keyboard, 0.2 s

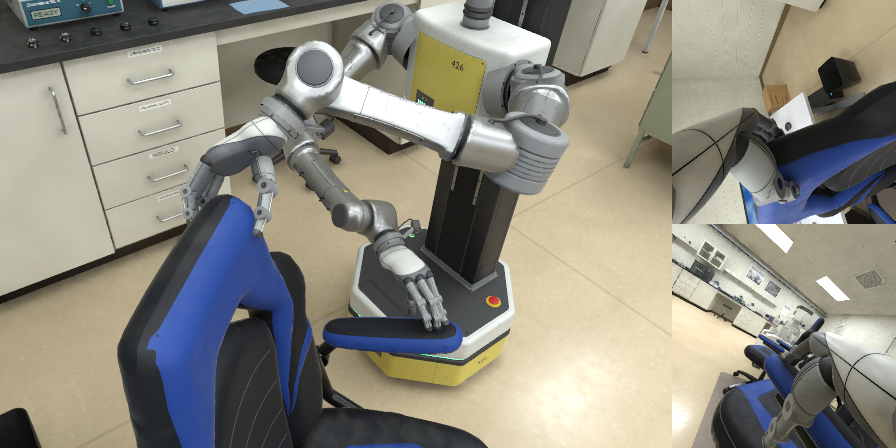R 220 836 734, 30 80 -53, 25 -60 -76, 104, tips 9 -10 133, 25 108 136, 7 113 135, -11 113 131. L -118 477 561, -1 63 -78, 97 -19 -17, 58, tips 13 -16 134, 25 -91 135, 7 -90 135, -11 -89 131. Camera 1552, 3 64 77, 100 -4 0

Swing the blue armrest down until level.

R> d10 f22 s3 q2 j2 index 0 1 0 L> x15 thumb 1 0 0
